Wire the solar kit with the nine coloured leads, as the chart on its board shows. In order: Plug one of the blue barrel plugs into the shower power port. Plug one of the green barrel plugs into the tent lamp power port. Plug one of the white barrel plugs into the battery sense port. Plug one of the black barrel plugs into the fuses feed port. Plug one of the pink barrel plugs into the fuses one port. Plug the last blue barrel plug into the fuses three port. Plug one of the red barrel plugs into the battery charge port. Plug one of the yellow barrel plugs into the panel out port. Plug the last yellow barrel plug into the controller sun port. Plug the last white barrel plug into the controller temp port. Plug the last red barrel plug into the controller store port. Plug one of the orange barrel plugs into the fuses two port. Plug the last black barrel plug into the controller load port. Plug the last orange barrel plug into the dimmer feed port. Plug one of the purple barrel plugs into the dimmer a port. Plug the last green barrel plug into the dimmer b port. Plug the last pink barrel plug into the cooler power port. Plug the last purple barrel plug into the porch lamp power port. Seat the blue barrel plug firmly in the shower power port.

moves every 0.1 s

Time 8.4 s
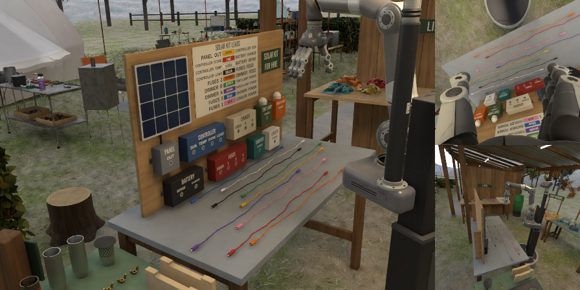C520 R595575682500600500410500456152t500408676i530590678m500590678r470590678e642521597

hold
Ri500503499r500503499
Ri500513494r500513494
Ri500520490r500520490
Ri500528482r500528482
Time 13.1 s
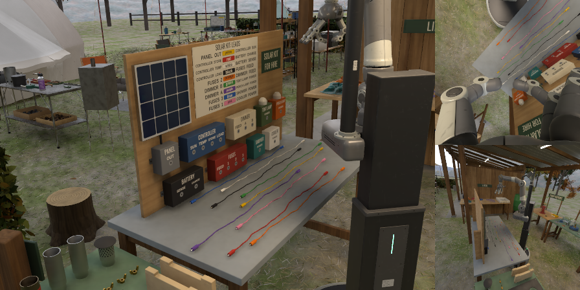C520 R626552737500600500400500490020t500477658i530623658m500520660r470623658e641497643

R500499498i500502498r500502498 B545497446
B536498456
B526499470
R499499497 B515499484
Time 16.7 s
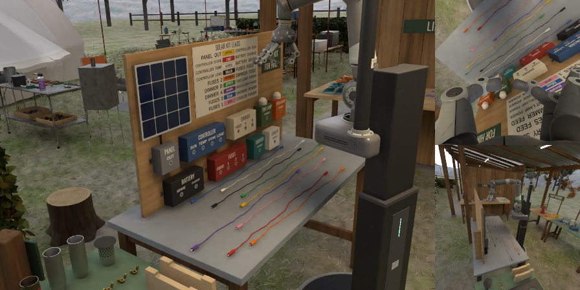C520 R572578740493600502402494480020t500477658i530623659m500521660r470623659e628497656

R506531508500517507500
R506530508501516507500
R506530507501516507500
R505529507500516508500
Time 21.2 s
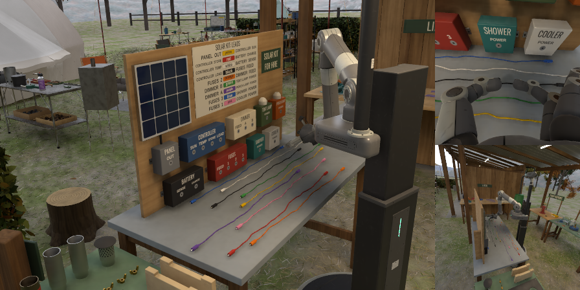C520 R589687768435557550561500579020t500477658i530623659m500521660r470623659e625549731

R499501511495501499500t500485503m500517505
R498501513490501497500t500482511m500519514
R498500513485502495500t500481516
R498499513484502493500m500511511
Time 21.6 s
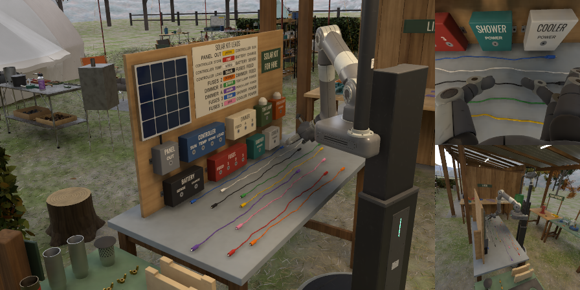C520 R588688774438567542562509578056t500460667i530623659m500540672r470623659e622545728

R499500513484502492500t500492508
R499500514486502490500
R499500514488502488500
R497499515490502486500
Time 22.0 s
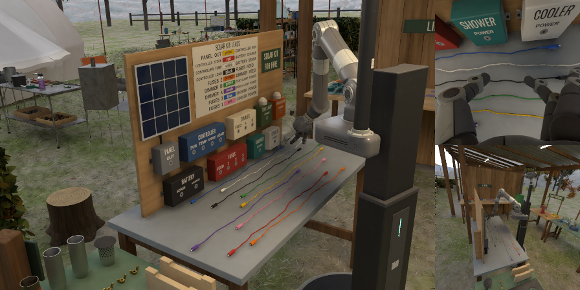C520 R588688779448580529566516574071t500451676i530623659m500546677r470623659e617540724

R497500516492502485500e468498490
R498501516496501483500e458502488
R497501515499500482500
R496501514503500483500
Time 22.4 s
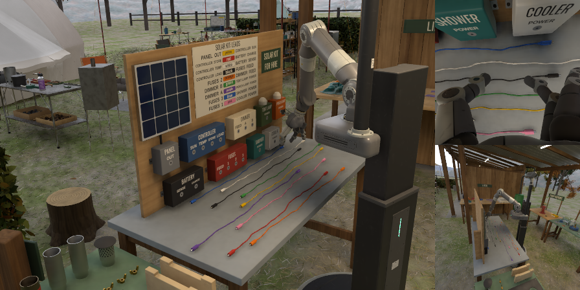C520 R587689786472594522570504572070t500452675i530623659m500546677r470623659e601540719

R496502514506500483500
R497502514509500484500
R497503513511500486500e468510485
R498504511511500491500e488505495
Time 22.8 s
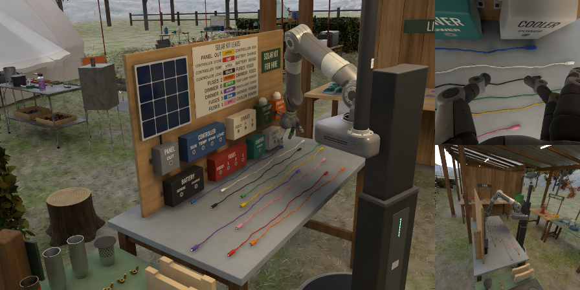C520 R586689793494594534567479571070t500452675i530623659m500546677r470623659e585545712

R499504508509500494500e511498506
R504507502506501495500e532494517
R502505503507501496500e546494523
R499501509509501498500e554499527
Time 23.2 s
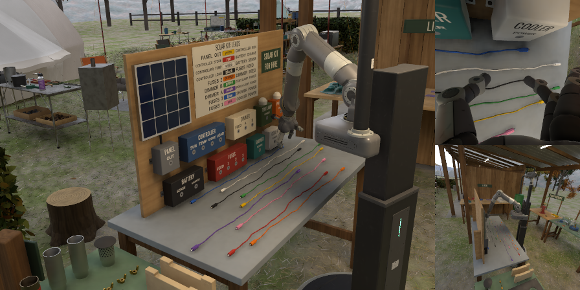C520 R587692795501590544566466568070t500452675i530623659m500546677r470623659e596543718

R498500517512501502500e552507526
R498501517513501504500
R498501509508501504500
hold
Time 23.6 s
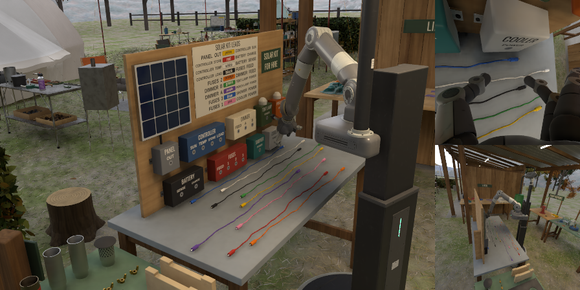C520 R585692802500581559568457559070t500452675i530623659m500546677r470623659e612547727

hold
hold
hold
R501503507503501506500
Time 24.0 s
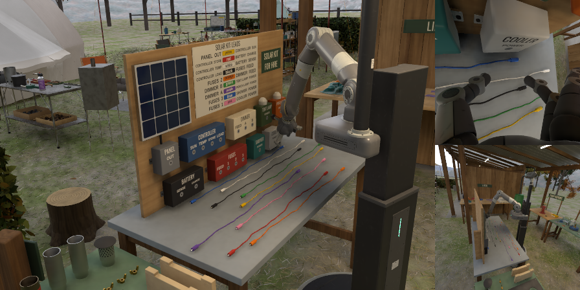C520 R585692802499581559568458559070t500452675i530623659m500546677r470623659e612547727

R500506514506503513500
R502507517505504517500
R501506515503503517500
R500506512501502516500
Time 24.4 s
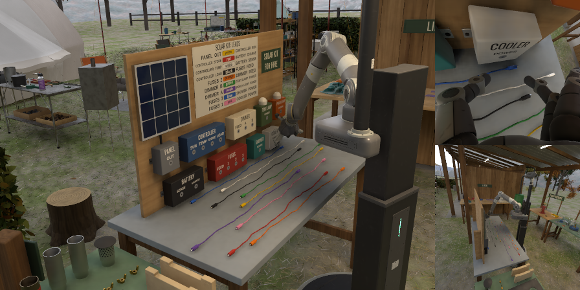C520 R585694808488576564578468554070t500452675i530623659m500546677r470623659e632555734

R500509511500502514500
R501512508500501508500
R500515504
R496516503
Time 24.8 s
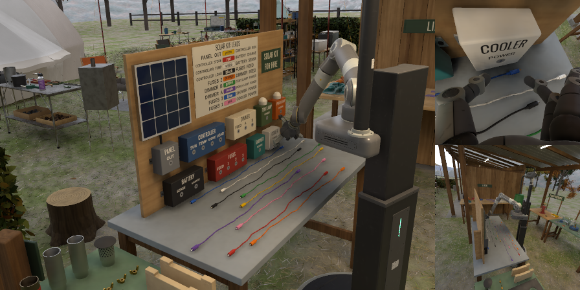C520 R585698812478574564583481552070t500452675i530623659m500546677r470623659e642564737

R495516504
R496514504
R497510502
R497506501
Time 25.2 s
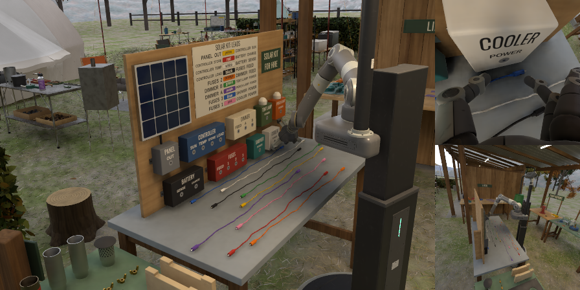C520 R583705814477573564583481552070t500452675i530623659m500546677r470623659e641570739

R499504500
R503501498
R507500495
R509499490
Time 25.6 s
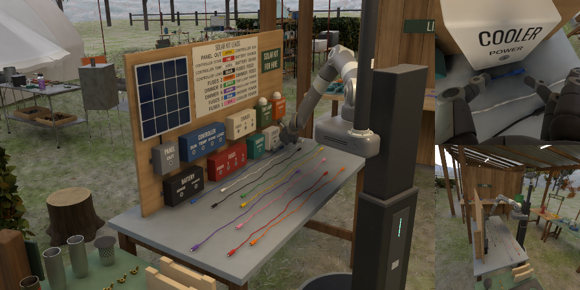C520 R583706813477573564583481552070t500452675i530623659m500546677r470623659e642571739

R511500486
R513500482
R516500479
R517500478
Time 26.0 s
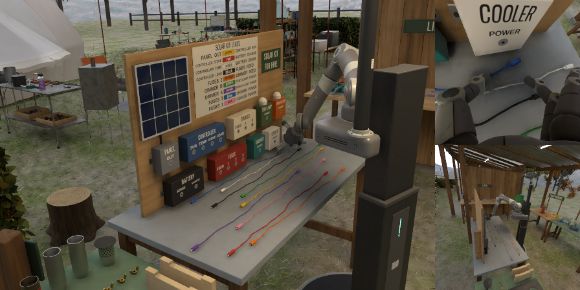C520 R590706805477573564583481552070t500452675i530623659m500546677r470623659e649569738

R517500479
R515500480
R514500482
R512500484
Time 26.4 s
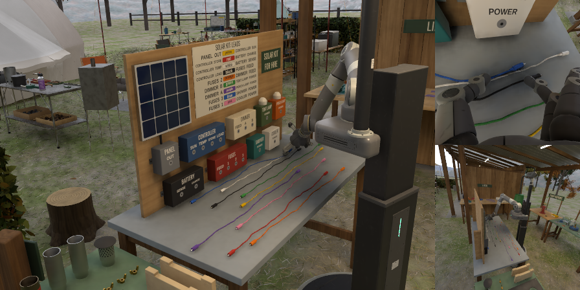C520 R596706797477573564583481552070t500452675i530623659m500546677r470623659e656568736

R510500486e516501496
R508500489e513503497
R507499492e509499497
R504494496e504493497
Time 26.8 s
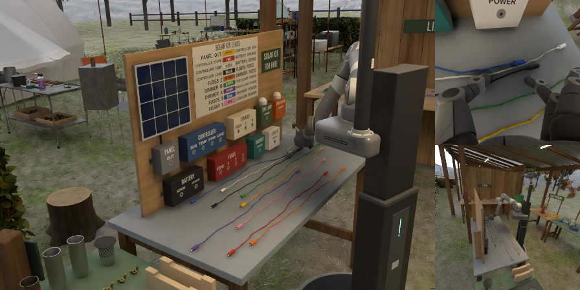C520 R601706791477573564583481552070t500452675i530623659m500546677r470623659e662568735

R501488499500501500500t500504495i500502498m500496494r500502498e498487497
R499486501498507501500t500508489m500488483
R498487502496514501500t500511484m500488484
R497489502495518501500t500511487m500490489
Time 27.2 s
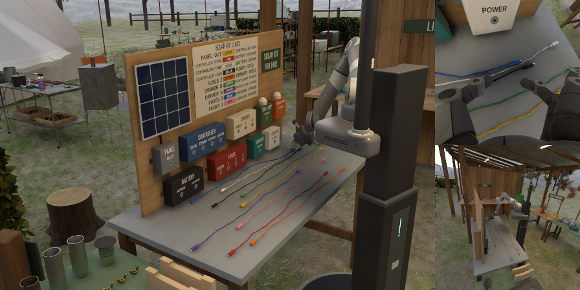C520 R601700792483575564589483543051t500460666i530622659m500534663r470622659e658561734

R496491503495518501500m500490497
R496493506495518501500m500488499
R496494507495518501500t500502499m500494500
R496496508495518501500t500502501m500495500
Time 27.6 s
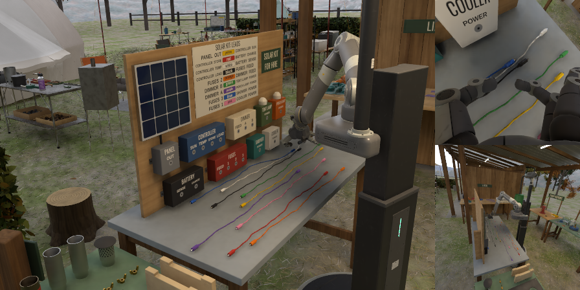C520 R600697794499579561598488518032t500468656i530622659m500523660r470622659e645555734

R497499509495518501500t500505502m500497500
R496501508495518501500t500507501e475500501
R496501508495518501500e478504502
R496502508495518501500t500505500e480505502
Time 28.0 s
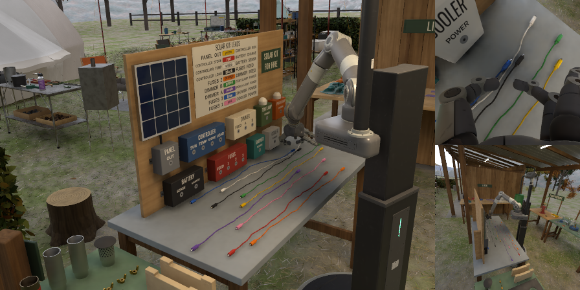C520 R599697797513584553599490491024t500473658i530622659m500521660r470622659e634555734

R497502509495518501500t500504500e482508503
R497503509494518501500t500500499i500502498m500497499r500502498e486511504
R496504509494518501500t500503498i500499500m500493497r500499500e489514505
R496505509495518501500t500501499i500503498m500498499r500502498e491518506
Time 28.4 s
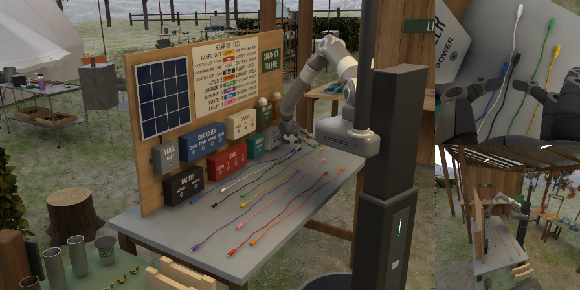C520 R598698801523588542594490468020t500476658i530622660m500519659r470622660e628560736

R496506509496517501500t500501500i500505496m500502501r500505496
R498507507497511501500i500503497r500503497
R499508504i500503497r500505496
R499506501500501500500
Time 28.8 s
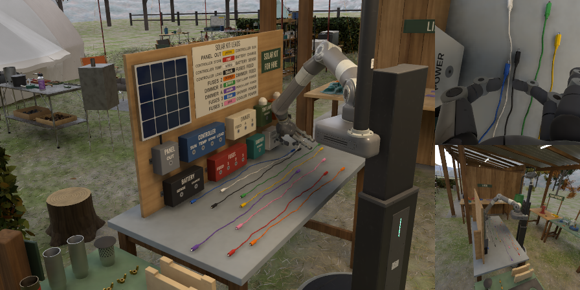C520 R596702804530590531586489450019t500477657i530623659m500520660r470622659e626566738

Ri500502498
R500500500500500500500
hold
hold
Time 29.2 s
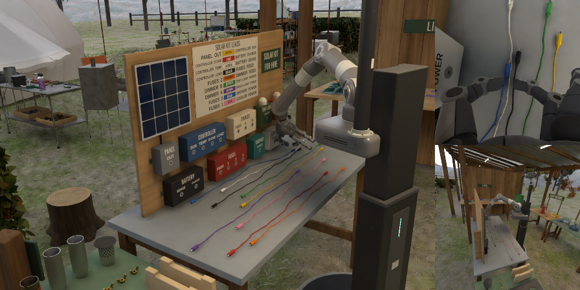C520 R596702804530590531586489449020t500477657i530624657m500520660r470625657e625567738

hold
hold
R501503501500503500500
R503508502500507500500
R504512503500510500500
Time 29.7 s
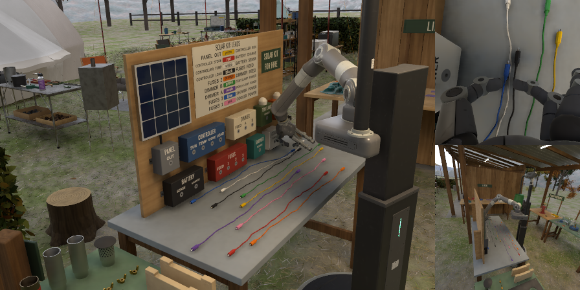C520 R597703804531590530584489446020t500477657i530624657m500520660r470625657e624569738

R505513504500511500500
R504514503500508500500
R502512502
R500509500
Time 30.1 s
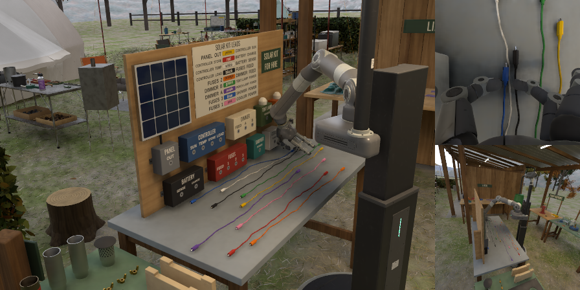C520 R598709806535590526576489436020t500477657i530624657m500520660r470625657e622576740

R500505500
R500502500
hold
R500500500t500504500m500496500
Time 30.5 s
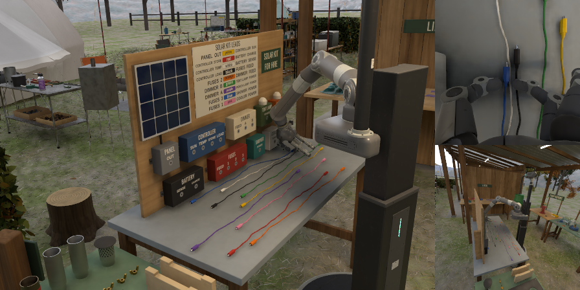C520 R598711806535590526576489436020t500477657i530624657m500520660r470625657e622577740

R500500500t500505500m500495500
R500501500
Rt500504500m500495500
Rm500495500
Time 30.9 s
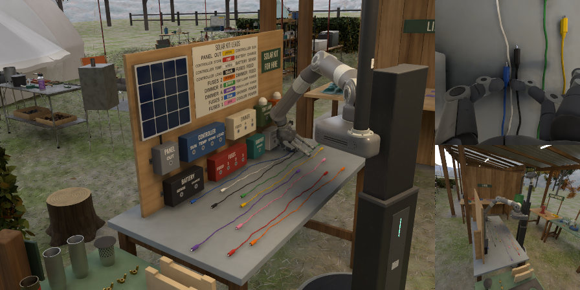C520 R598712806535590526576489436009t500482657i530624657m500514660r470625657e622577740

Rt500503500m500495500
Rt500504500m500495500
Rt500499500m500499500
Rt500504497i500497503m500492495r500497502
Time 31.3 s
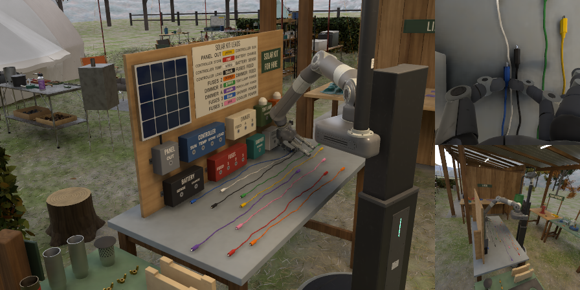C520 R598712806535590526576489436006t500483658i530624657m500512661r470625657e622577740

Rt500509494i500494505m500484489r500494505
Rt500513492i500493506m500479486r500493506
Ri500492506m500480487r500492506
Rt500514492i500492506m500479487r500492506
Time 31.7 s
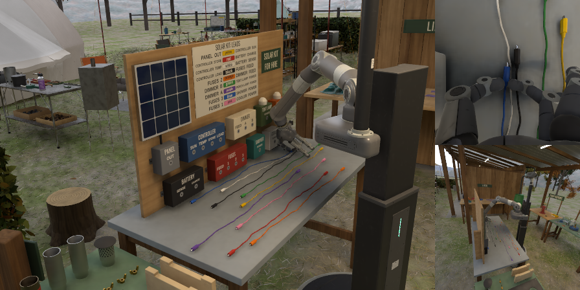C520 R598712806535590526576489436005t500482659i530617663m500511660r470616664e622577740

R500501500t500515491i500492506r500492506
Ri500492505r500492505
Ri500492505r500492505
Ri500492505r500492505
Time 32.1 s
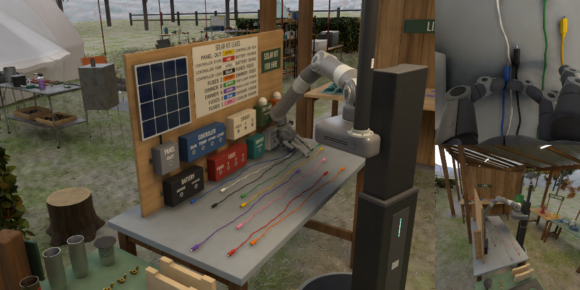C520 R598712806535590526576489436005t500482659i530608669m500511660r470610668e622577740

R500500500i500492505r500492505
Rt500515490i500492505r500492505
Ri500493504r500492505
Rm500480488r500492505
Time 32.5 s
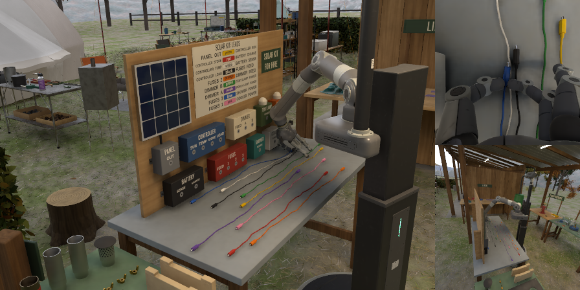C520 R598711806535590525576488436005t500482659i530598675m500510660r470607670e622577740

R499501500501501501500
hold
R499501500501500501500r500494503
R500500500500500500500
hold
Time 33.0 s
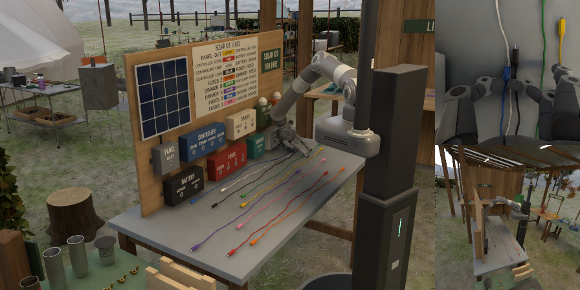C520 R599711805535590525576488436005t500482659i530597676m500510660r470606671e622577740

Rr500493503
hold
R500500500500500500500t500516489r500492504
Rr500491504
hold
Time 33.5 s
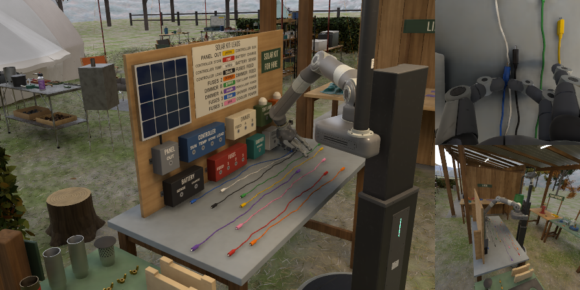C520 R599711805536590524576487436005t500482659i530597676m500510660r470602673e622577740

hold
Rt500515490m500481489r500496502
R499501501501500501500t500507495m500491495r500498501
R499502501502500502500t500499500m500499500r500501500
R499502501t500498500m500501500
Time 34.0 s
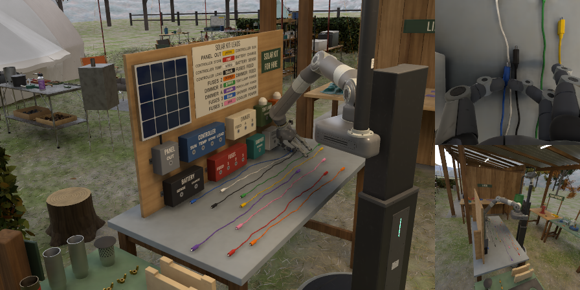C520 R598711806535590525576488436005t500482659i530597676m500510660r470602672e622577740

R499502500502500501500t500497500m500503500
Rt500495500m500505500r500498501
Rt500492500i500509495m500510500r500505497
Rt500495499i500516490m500509500r500515491
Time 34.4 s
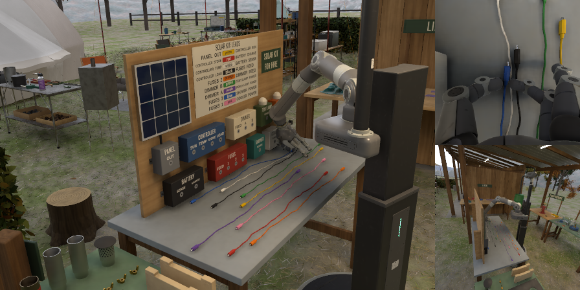C520 R598711806535590525576488436011t500479659i530597676m500514660r470603672e621577740

Rt500498499i500516490r500515490
Ri500516489r500518486
Ri500513490r500508493
R501499500t500501500i500510492r500509492
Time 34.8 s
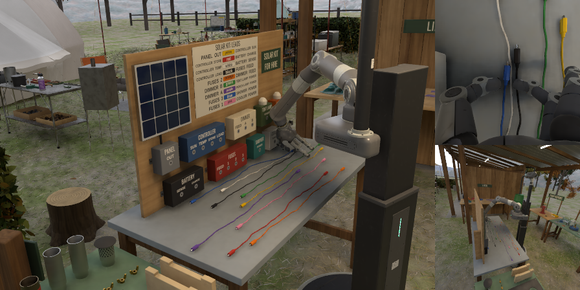C520 R598712806535590526576489436022t500475658i530618663m500521660r470620661e622577740

R501499500i500506495r500505496
R500498500i500504497r500505496
R500498500r500502498
R500495500
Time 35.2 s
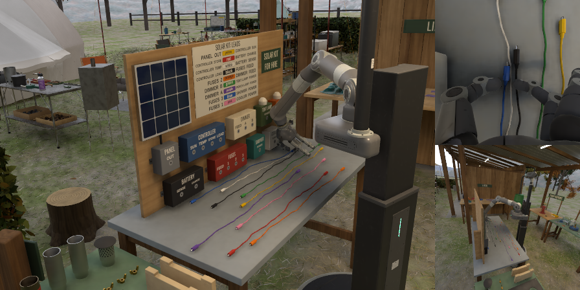C520 R598711806535590526576489436022t500476658i530625657m500522660r470624657e622576740

R500491500r500501499
R500487500
R500485500
R498486498
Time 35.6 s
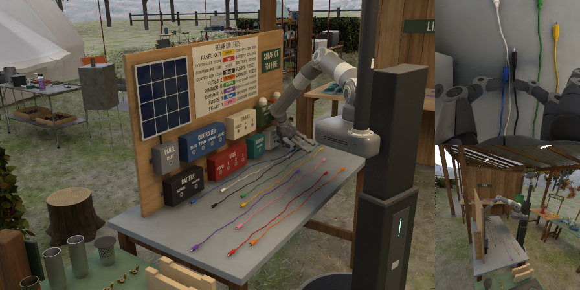C520 R598706806535590526576489436022t500476658i530625657m500522660r470623658e623572739

R496489496
R497493496
hold
hold
